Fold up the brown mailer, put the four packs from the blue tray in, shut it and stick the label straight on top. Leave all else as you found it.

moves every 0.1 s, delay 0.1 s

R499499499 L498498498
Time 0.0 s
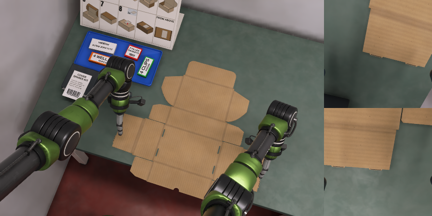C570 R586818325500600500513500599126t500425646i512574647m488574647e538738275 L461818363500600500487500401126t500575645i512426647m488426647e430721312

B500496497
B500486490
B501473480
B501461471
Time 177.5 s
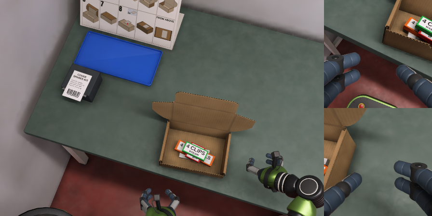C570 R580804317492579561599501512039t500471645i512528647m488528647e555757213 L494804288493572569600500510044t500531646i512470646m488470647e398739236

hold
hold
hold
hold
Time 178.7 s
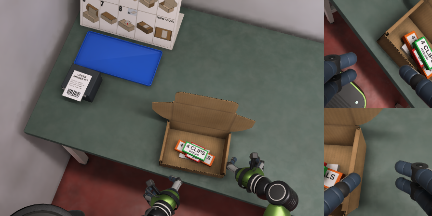C570 R563810316507576564600498491043t500469645i512530647m488530647e555753196 L499798297495586551575469559054t500536645i512465646m488465647e409745227

R462511486508511501500 L515482530487455462500t500504500i500495500m500496500
R480506492505506501500 L515483530487455462500t500504500m500496500
L514483530488455461500t500504500i500495500m500495500
L514483530488455461500t500504500
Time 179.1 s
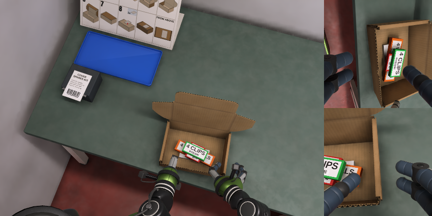C570 R554813312514572568598500481043t500469645i512530647m488530647e562750187 L504793306511592539519460590064t500541645i512460646m488460647e421750224

L513483530489455461500t500504500i500495500m500495500
R499500499 L512483529489455461500t500504500
L512484529489455461500t500504500i500496500m500496500
L512484529489455461500
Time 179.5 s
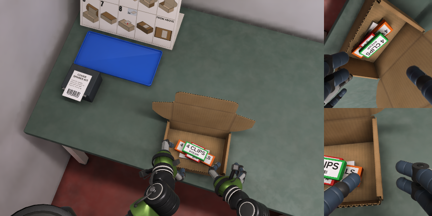C570 R553813312514572568598500480043t500469645i512530647m488530647e562750187 L509787316532587538457478587073t500546646i512456646m488456647e431753226

L513484529490455461500
L514484529490455462500
L514483529490454462500
L514483529489454462500
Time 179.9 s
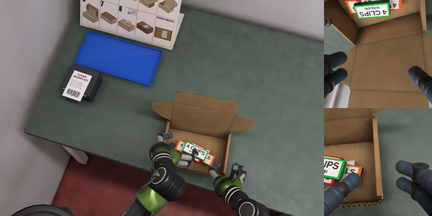C570 R553813312514572568598500481043t500469645i512530647m488530647e562750187 L513782326546573550417516554076t500547646i512454646m488454647e440756232

L514483528489454462500
L514483528490454462500
L514482529490454463500
L514482529489453463500
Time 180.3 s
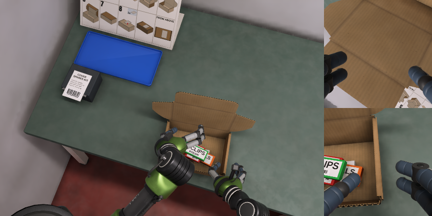C570 R553813312514572568598500481043t500469645i512530647m488530647e562750187 L518776336545559567418557504076t500547646i512454646m488454647e449758240

L514481529488453464500
L515481529488453464500
L515480530487453465500
L514482531487455467500
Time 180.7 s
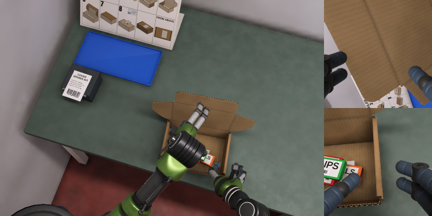C570 R553813312514572568598500481043t500469645i512530647m488530647e562750187 L523770346528554580458581460076t500547646i512454646m488454647e460758251

L513489535490467476500
L511497537
L508501528
L503501515
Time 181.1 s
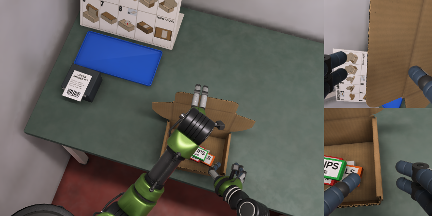C570 R554813312514572568598500481043t500469645i512530647m488530647e562750187 L527768358516556581489583445076t500547646i512454646m488454647e468755262

L500500504
hold
hold
hold
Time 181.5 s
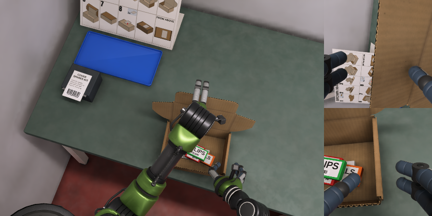C570 R553813312514572568598500481043t500469645i512530647m488530647e562750187 L527768359516556581489583445076t500547646i512454646m488454647e469755262

hold
hold
R499499500
hold
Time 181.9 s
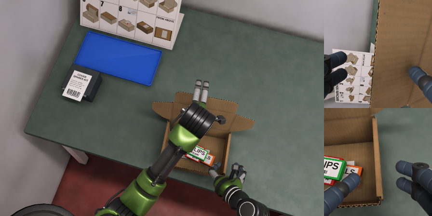C570 R553813312513572568598500481043t500469645i512530647m488530647e562750187 L527768360516556581489583445076t500547646i512454646m488454647e469755262

hold
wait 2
R500511501t500504500i500496500m500495500
R501522504t500509500i500491500m500490500
R502531506t500503499i500498499m500497499
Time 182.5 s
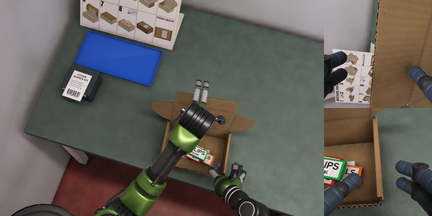C570 R553814313513572568598500481039t500471645i512528647m488528647e562751189 L527768360516556581489583445076t500547646i512454646m488454647e469755262

R502531507t500508498i500493498m500494498 L500501499t500496500i500504500m500504500
R501522504t500505500i500495500m500495500 L500509499498499500500t500490500i500505500m500505500
Rt500503501i500497501m500496501 L501517499497499500500t500488500i500509500m500509500
Rt500502501i500497501m500497501 L500519500499500500500t500488500i500512500m500512500
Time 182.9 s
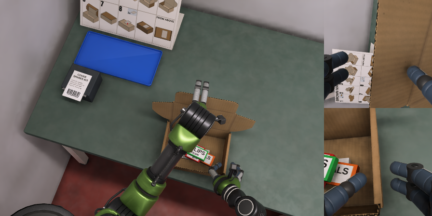C570 R554824315514572568598500481024t500479645i512521646m488521646e562753193 L527770360516557581489582444066t500541646i512458646m488458647e469755263

Rt500504500i500496500m500495500 L500516500503500499500t500488500i500512500m500512500
R499500499t500505500i500495500m500495500 L499511497511500498500t500495500i500512500m500512500
Rt500504500i500495500m500495500 L498507494518500496500t500495500i500505500m500505500
Rt500504500i500495500m500495500 L498505492523500495500t500496500i500505500m500505500
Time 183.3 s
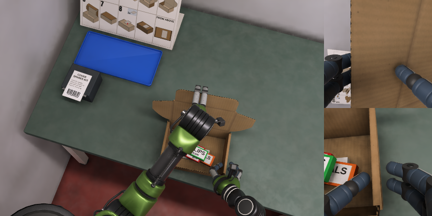C570 R554824315514572568598500481016t500483645i512517646m488516647e562753193 L527775360516552584490585449041t500530646i512471647m488471647e466756258

Rt500504500i500495500m500495500 L498506492525500495500t500496499i500502499m500503499
Rt500504500i500495500m500495500 L498513492527500495500t500489497i500509498m500509498
Rt500499500i500495500m500495500 L498522493529500494500t500483494i500514496m500515496
Rt500499500i500495500m500497500 L498529495531500494500t500482494i500516496m500517496
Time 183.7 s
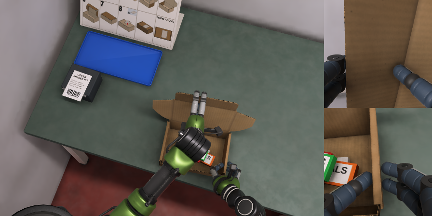C570 R554824315513572568598500481008t500486646i512512647m488511647e562753193 L527776358518526595495596474037t500525644i512471646m488471646e457758248

R500500500t500502499i500499499m500498499 L498533497532500494500
Rt500510496i500495497m500494497 L499533500532501494500t500492498i500516497m500516497
Rt500517493i500490495m500489495 L500527504531501494500t500495499i500512498m500513497
Rt500520491i500487494m500485493 L502521505529502494500t500495499i500510498m500510498
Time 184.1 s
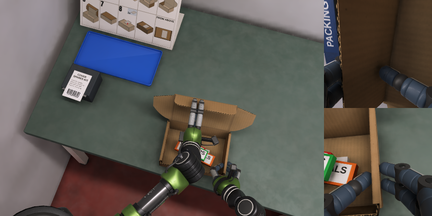C570 R554824315514572568598500481005t500487645i512510646m488509647e562753193 L526784358517490598501599510007t500508639i512485643m488485644e454758245

L503516504524502495500t500497500i500507499m500507499
Ri500487494 L502509499509502498500t500514507i500494504m500494504
Rt500513494i500490496m500489495 L500500494493501501500t500519507i500490503m500490503
Rt500504499i500497499m500496499 L498490488480500504500t500523505i500482502m500482502
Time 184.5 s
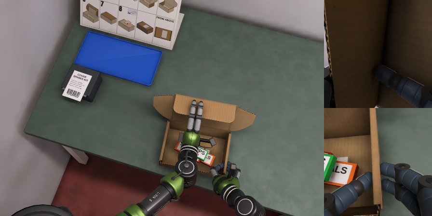C570 R554824315514572568598500481004t500488645i512509646m488509646e562753193 L527788359517468593506595532013t500512643i512482646m488482647e456758247

Rt500499500i500501500m500501500 L497484484472500505500t500518502i500483500m500483500
R500494498t500499500 L496479476467501506500t500511502i500491500m500491500
R499484496t500498500i500503500m500503500 L495475466462501507500t500516501i500488499m500488499
R498473493t500501500i500501500m500500499 L486469459458503503500t500514500i500496499m500492499
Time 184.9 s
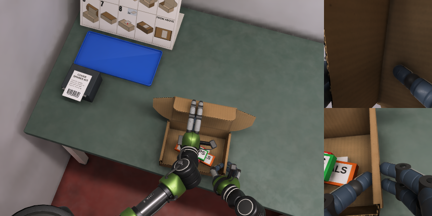C570 R554823315513572568598500481008t500486645i512511646m488511647e562752192 L525784354517498598500600502048t500530646i512465647m488465647e451758242

R498465491t500495500i500506500m500507500 L473460457455505493500t500506499i500499499m500497499
R506462496502495498500t500492500i500508500m500509500 L460468459456506482500t500499500i500504500m500504500
R520462508506486495500t500486500i500514500m500515500 L452487462459505473500t500496500i500503500
R532463523510476491500t500494500i500507500m500507500 L447512473465502470500t500497500i500503500m500505500
